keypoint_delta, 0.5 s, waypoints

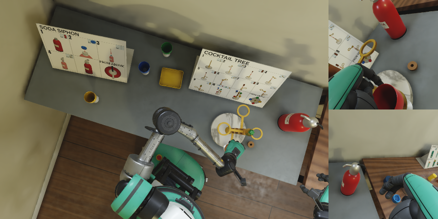R 556 962 -215, -8 98 16, 89 -1 46, 58, tips 15 11 124, 24 83 125, 6 84 125, -10 40 66, -21 39 59. L 345 1262 -124, -1 100 -2, -73 -2 -68, 38, tips 15 -10 124, 15 -82 126, 7 -45 63, -10 -43 56, -22 -42 51. Base. Camera 1414, 1 100 6, 100 -1 0

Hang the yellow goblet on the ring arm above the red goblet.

R500500500496500498504500502t500500500i500500500m500500500r500500500l499500500 L493418498493499494508499505t500507500i500494500m500502510r500502506l501503507
